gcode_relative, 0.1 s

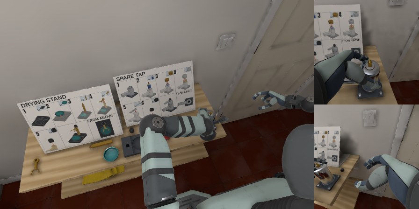R 460 -388 169, 13 76 -64, 99 -16 2, 50, tips 12 8 104, 20 70 106, 5 71 105, -8 34 55. L 490 -157 110, 19 -69 -69, -96 -29 3, 75, tips 12 6 104, 20 -80 107, 5 -84 105, -8 -33 55. Base. Camera 109 218 909, 55 -13 -83, -28 -96 -3

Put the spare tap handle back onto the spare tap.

T2 G91 G1 X0.2 Y0.6 Z13.3 A1.0 B-0.4 C-1.2 S75.2
